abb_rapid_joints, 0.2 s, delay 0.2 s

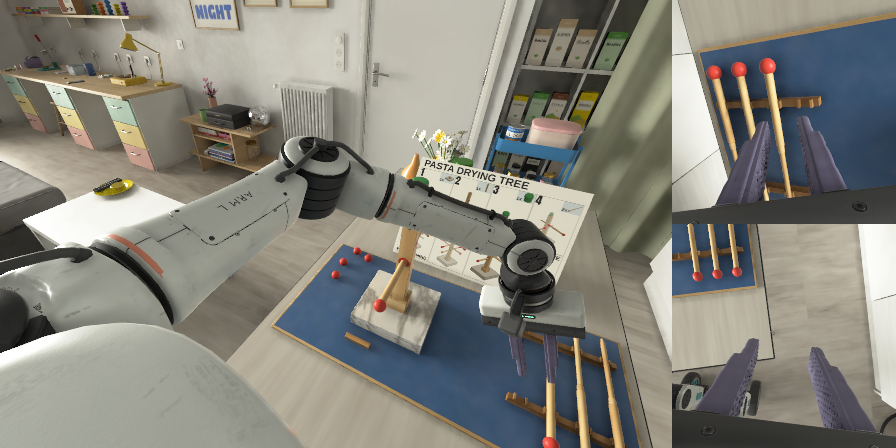R joints 113 71 -88 126 -81 96 -124, 393 -290 342, 24 0 -97, 0 -100 0, 54. L joints 89 19 -108 74 102 -50 66, 565 10 122, 13 -37 -92, -24 89 -39, 30. Torso joints 400. Base. Head 45 36. Camera 132 62 625, 57 57 -59, 71 -71 0
T_ROB_R: MoveAbsJ [112.6,70.5,-87.7,126.1,-81.5,96.4,-123.8], vmax, fine, tool0;
T_ROB_R: g_MoveTo 54.0;
T_ROB_L: MoveAbsJ [88.6,19.2,-107.8,73.9,102.1,-50.5,66.0], vmax, fine, tool0;
T_ROB_L: g_MoveTo 29.8;
Set_torso [400.1];
Set_base [0.0,0.0,0.0];
Set_head [45.1,35.9];

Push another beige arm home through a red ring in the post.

T_ROB_R: MoveAbsJ [112.7,70.3,-87.7,126.0,-81.4,96.7,-123.7], vmax, fine, tool0;
T_ROB_L: MoveAbsJ [83.6,10.8,-106.3,59.8,102.8,-50.9,60.7], vmax, fine, tool0;
Set_base [-0.1,0.0,0.0];
Set_head [45.1,36.0];
